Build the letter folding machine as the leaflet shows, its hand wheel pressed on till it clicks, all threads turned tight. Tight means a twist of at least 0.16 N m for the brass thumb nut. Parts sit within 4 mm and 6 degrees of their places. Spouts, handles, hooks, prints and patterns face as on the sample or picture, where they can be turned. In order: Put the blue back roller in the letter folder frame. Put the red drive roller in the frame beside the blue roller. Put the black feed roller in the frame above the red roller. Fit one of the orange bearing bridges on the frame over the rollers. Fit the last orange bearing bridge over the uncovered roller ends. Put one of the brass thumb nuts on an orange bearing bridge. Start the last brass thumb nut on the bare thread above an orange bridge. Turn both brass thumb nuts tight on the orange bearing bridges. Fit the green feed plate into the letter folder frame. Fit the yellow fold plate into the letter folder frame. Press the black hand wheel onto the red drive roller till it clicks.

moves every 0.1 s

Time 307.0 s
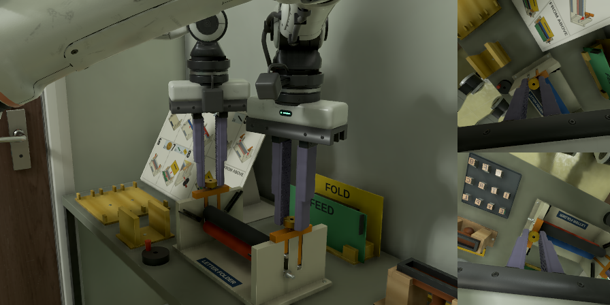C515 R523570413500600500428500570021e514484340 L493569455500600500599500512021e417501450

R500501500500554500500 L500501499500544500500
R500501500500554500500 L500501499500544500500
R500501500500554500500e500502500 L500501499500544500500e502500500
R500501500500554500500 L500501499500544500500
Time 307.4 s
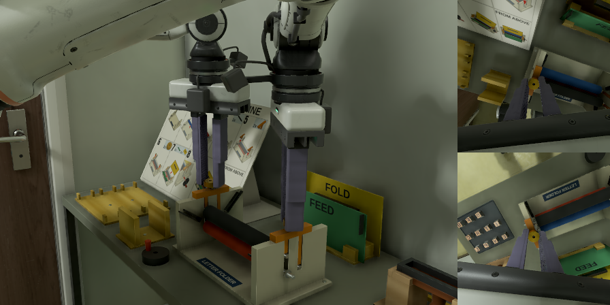C515 R523570413500600500502500600021e515484340 L493569455501600500585500447021e417502450

R500501500500554500500 L500502499500544501500
R500501500500554500500e501502499 L500502499500544501500
R500501500500554500500 L500502499500541500500
R500501500500554500500 L500502499500525500500
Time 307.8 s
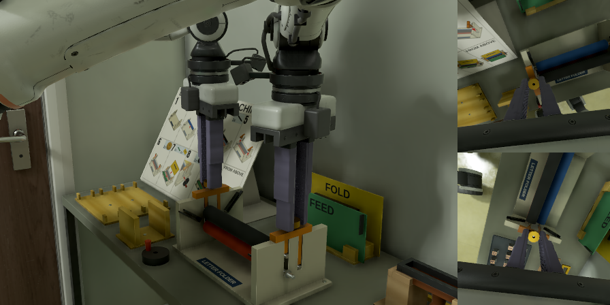C515 R523570413500600500574500567021e514484340 L493569455500600500536500407021e417503450

R500501500500551500500 L499502499500509500500
R500501500500532500500
R500501500500511500500
hold
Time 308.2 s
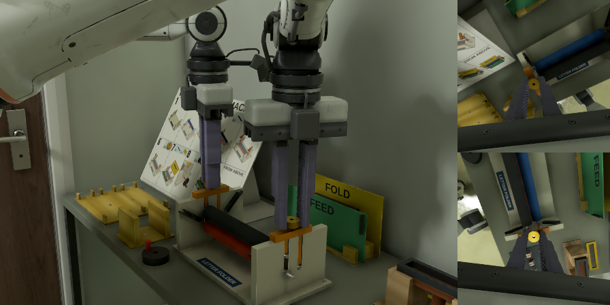C515 R523570413500600500597500524021e514483341 L493569455501600500528500404021e417503450

hold
R500501500500500500510 L500502499500499501510
hold
hold
